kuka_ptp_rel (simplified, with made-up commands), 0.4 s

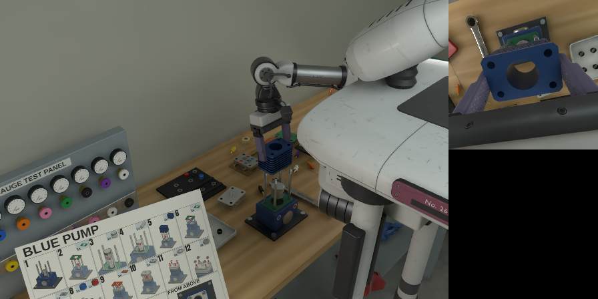R joints 81 108 -66 127 -52 104 55, 523 -72 1070, -20 0 -98, 2 100 -1, 86. Torso joints 625. Base. Camera -176 714 1751, 64 -55 -54, -67 -74 -3

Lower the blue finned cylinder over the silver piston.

PTP_REL {A1 1.36, A2 -0.50, A3 -0.36, A4 1.19, A5 -0.44, A6 -0.53, A7 -1.96}
GRIP(75.7)
